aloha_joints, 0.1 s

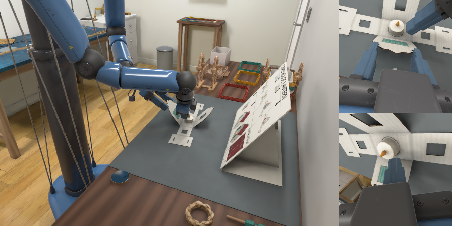R joints -25 18 68 29 -83 14, 465 85 47, -15 47 -87, 11 -87 -49, 0. L joints -49 -26 107 -53 -59 78, 377 105 72, 80 13 -59, 15 -99 0, 59. Torso joints 773. Base. Camera 755 -755 568, -34 80 -50, 92 40 2
[-0.861, -0.451, 1.860, -0.929, -1.030, 1.363, 0.63, -0.438, 0.315, 1.185, 0.514, -1.445, 0.236, 0.00, 0.773, 0.000, 0.000, 0.000]

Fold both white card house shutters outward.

[-0.861, -0.451, 1.860, -0.928, -1.031, 1.362, 0.60, -0.513, 0.356, 1.174, 0.379, -1.513, 0.339, 0.00, 0.773, 0.000, 0.000, 0.000]
